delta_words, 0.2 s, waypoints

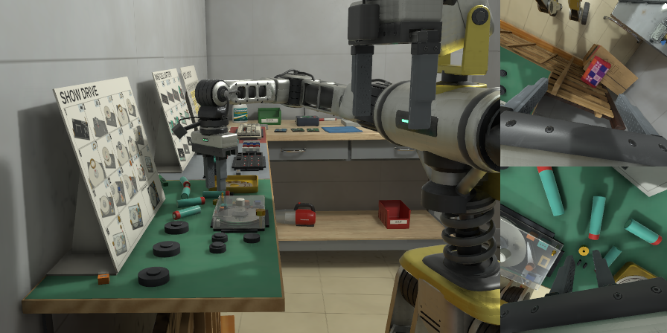R -84 291 1115, 1 100 0, -69 1 73, 30. L 153 64 557, 0 100 0, 27 0 -96, 110. Base. Camera 1348, 0 22 98, 100 2 0

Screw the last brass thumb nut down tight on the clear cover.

R down 7 ccw 4 L left 1 B500500500
